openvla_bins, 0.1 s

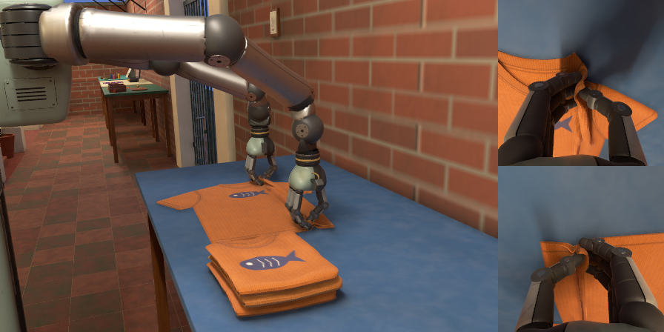R 147 137 1207, 3 97 24, -97 9 -24, 1, tips 0 -5 140, 23 7 144, 0 14 146, -23 8 144. L 42 45 1600, 4 97 24, 97 -10 24, 1, tips 0 6 140, 23 -8 144, 0 -13 145, -23 -8 144. Base. Camera 445, -4 -97 -24

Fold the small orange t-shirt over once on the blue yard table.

128 128 128 128 128 128 0 128 131 126 128 126 127 128 126 127 128 126 127 128 128 128 128 128 128 0 128 124 125 128 131 127 128 130 126 128 130 127 128 128 128
